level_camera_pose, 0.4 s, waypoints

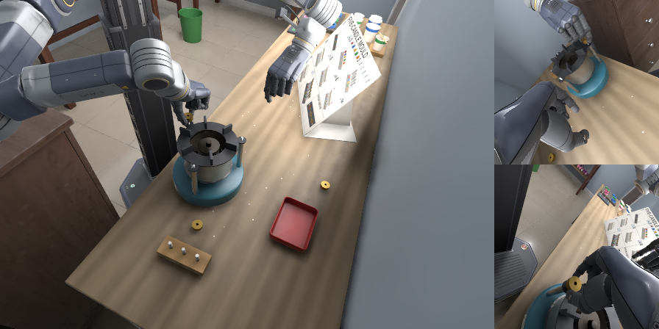R -107 472 534, 0 100 0, 37 0 93, 10, tips 15 30 124, 16 65 125, 6 45 63, -10 43 56, -22 42 51. L 125 457 636, 0 100 0, 66 0 75, 21, tips 15 -22 124, 15 -72 125, 6 -44 74, -10 -40 66, -21 -39 59. Base. Camera 649, 8 77 63, 100 -10 0
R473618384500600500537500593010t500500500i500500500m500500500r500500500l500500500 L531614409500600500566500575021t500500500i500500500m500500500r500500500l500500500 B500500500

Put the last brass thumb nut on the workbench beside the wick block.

R473617384500600500537500593000t502519494i502482493l501499501 L531614409500600500566500575020l501500500
